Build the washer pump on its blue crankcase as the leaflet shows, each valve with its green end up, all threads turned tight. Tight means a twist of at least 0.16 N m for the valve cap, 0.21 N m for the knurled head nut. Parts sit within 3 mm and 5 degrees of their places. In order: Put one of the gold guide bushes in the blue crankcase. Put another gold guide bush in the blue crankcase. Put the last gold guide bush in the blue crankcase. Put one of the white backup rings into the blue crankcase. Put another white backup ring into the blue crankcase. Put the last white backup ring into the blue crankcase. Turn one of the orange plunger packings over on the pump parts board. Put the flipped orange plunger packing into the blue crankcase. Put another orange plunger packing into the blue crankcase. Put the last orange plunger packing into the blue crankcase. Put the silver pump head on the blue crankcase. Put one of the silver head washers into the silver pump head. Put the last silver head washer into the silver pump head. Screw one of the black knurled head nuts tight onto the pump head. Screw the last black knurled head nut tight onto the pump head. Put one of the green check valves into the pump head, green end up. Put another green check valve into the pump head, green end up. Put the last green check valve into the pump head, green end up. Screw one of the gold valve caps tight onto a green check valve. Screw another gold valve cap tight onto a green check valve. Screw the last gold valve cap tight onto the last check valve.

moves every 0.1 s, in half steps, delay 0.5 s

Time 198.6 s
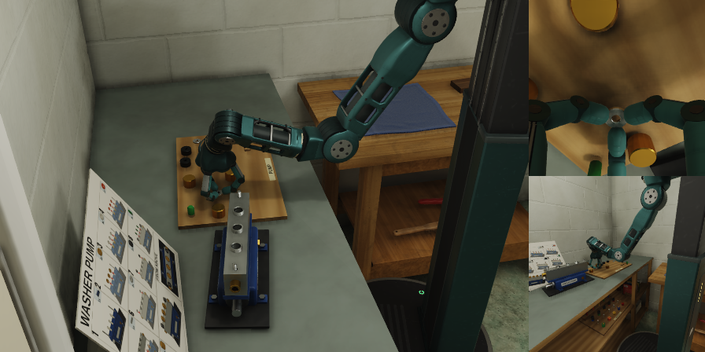C535 R467727553500600500556500417018t500482636i515508636m486508636e540685550

R501430494500498500500i487492490
R502432486500496500500t500510493i486491489m514492489
R505442468500492500500
R507454451500486497500t500511493i485491488m515491488
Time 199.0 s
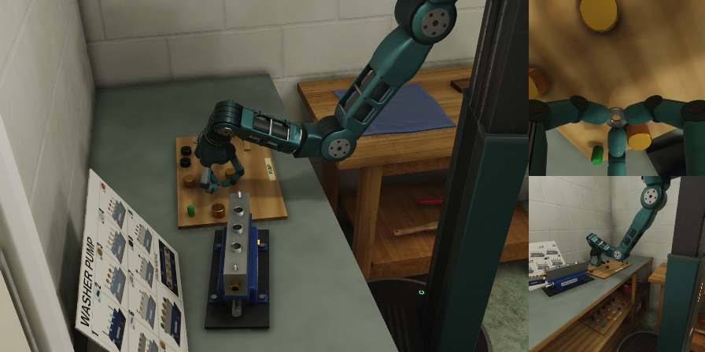C535 R467718553500600500556500417018t500482636i515508636m486508636e538684549

R508468440500484497500
R512476434500482500500
R512484432500482500500
R512490432500482500500
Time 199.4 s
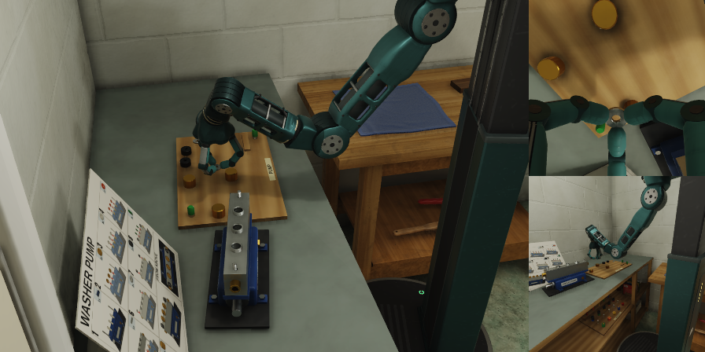C535 R468703551499600500558500418018t500482636i515508636m485508636e533680547

R512494432500482500500
R509494431500482500500i486491489m514491489
R509496431499480498500i486491489
R511496430497480500500i486491489m514491489
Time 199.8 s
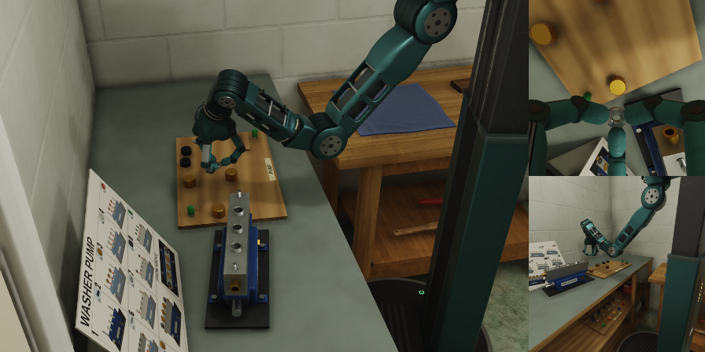C535 R470696538500600500568500426018t500482636i515508636m486508636e532678540

R511496430498482501500
R511496430500482500500
R514496430500482500500
R511494430498482501500
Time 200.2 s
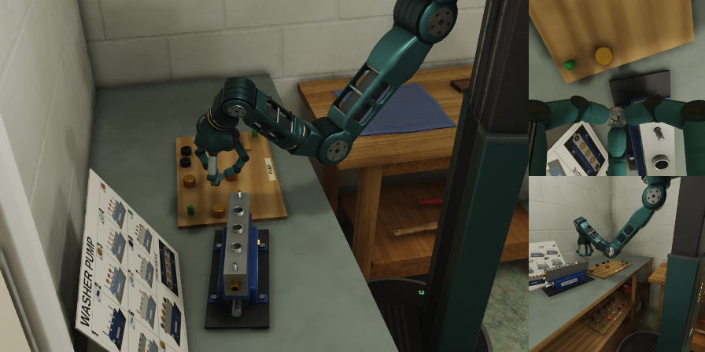C535 R472695522500600501577500436018t500482636i515508636m486508636e534677533

R511494430498480501500
R512496432500480500500
R512496432499482498500
R511496430499482498500
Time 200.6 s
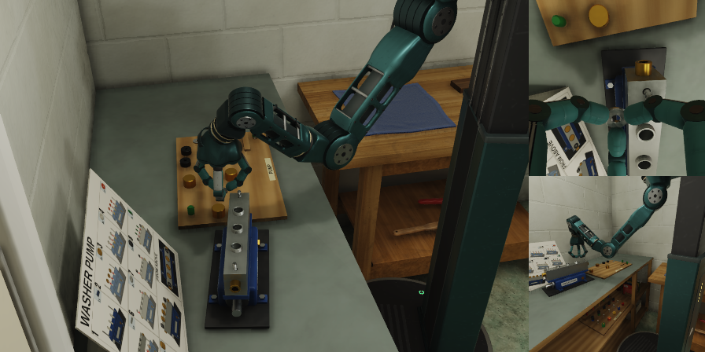C535 R475694507500600500585500448018t500482636i515508636m486508636e535675526

R511494430500482500500
R511496430498482501500
R512496432498480501500
R512496432500480500500
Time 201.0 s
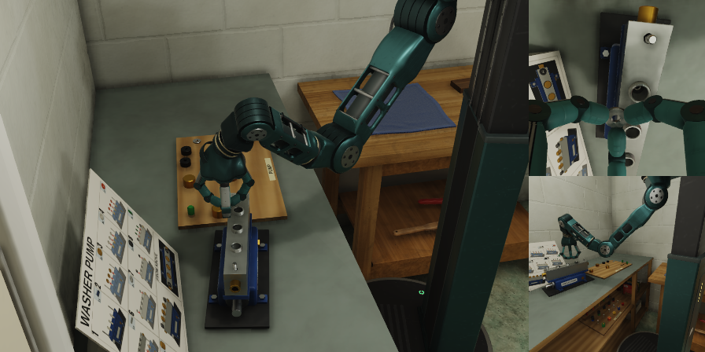C535 R478693492500600500592500461018t500482636i515508636m485508636e537672518

R509498434500482500500
R508500440498484501500
R509502450498488501500
R508502458498490501500
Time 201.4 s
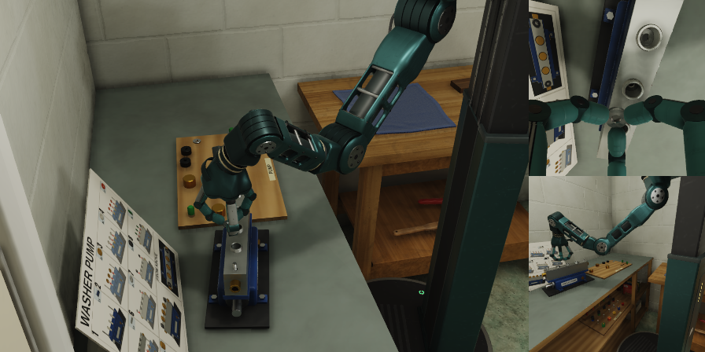C535 R480692475500600500597500476018t500482636i515508636m485508636e538667511

R505506471499492498500
R504506482499494498500
R501504492
hold
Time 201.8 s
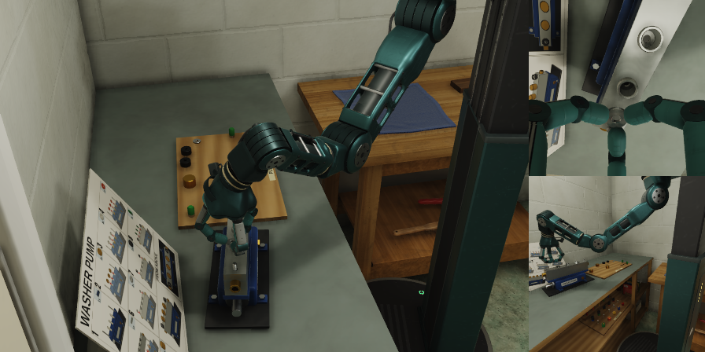C535 R482692463500600500599500487018t500482636i515508636m485508636e539662505

hold
hold
R498510501
R497518502t500510493i486491489m514491489
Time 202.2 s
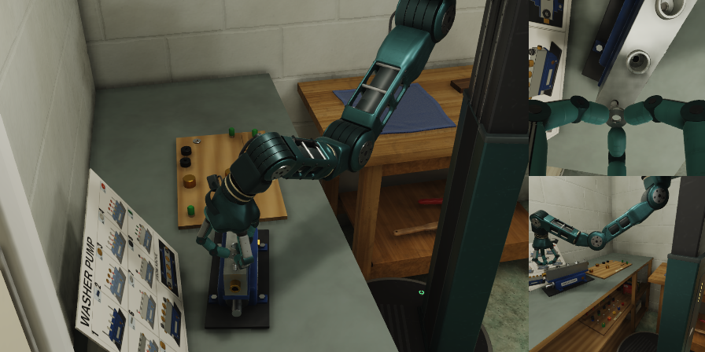C535 R483693457501600500600499493018t500482636i515508636m485508636e540660503

R498520501i486491489m514491489
R500516500i486491489m514491489
R500518500i486491489m514491489
R500518500i486491489m514491489
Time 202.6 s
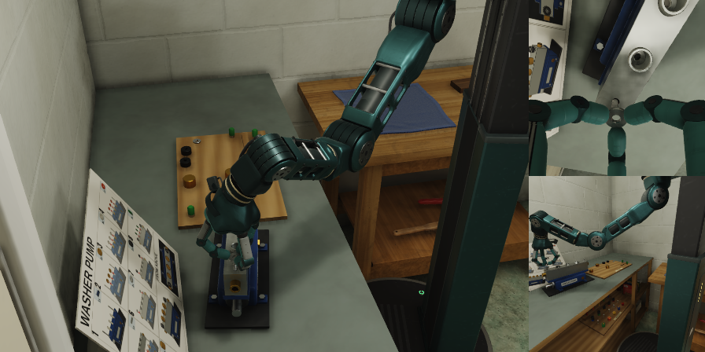C535 R483695457500600500600500493018t500482636i515508636m485508636e540660503

R500514500i486490489m514491489
R500508500i486490489m514491489
Ri486490489m514491489
Ri486490489m514491489
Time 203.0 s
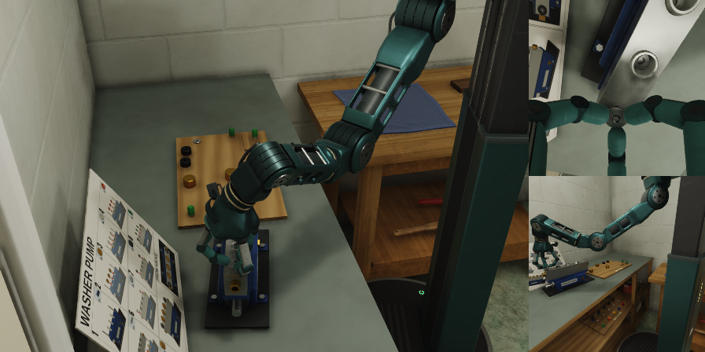C535 R483698457500600500600500492018t500482636i515508636m486508636e540662504

Ri487490489m514491489
Ri487491489m513491489
Rt500508495i490493492m510493492
R500498500t500503499i496497498m504497498
